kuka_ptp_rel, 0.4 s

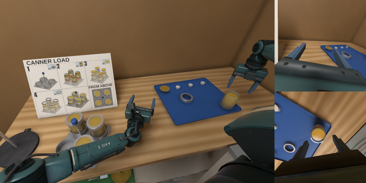R joints 72 86 -79 49 92 -85 -156, 312 -736 140, -2 -1 -100, -88 -48 2, 80. L joints 55 -12 -102 65 -47 -45 -67, 491 -273 113, 75 -67 0, -67 -75 0, 94. Torso joints 469. Base. Head -27 40. Camera 105 -39 546, 68 -35 -65, -46 -89 0

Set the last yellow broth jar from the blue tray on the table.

R: PTP_REL {A1 -4.25, A2 -3.53, A3 -1.25, A4 -4.52, A5 3.66, A6 4.57, A7 -2.04}
L: PTP_REL {A1 0.01, A2 0.04, A3 0.00, A4 0.09, A5 0.01, A6 -0.05, A7 -0.04}
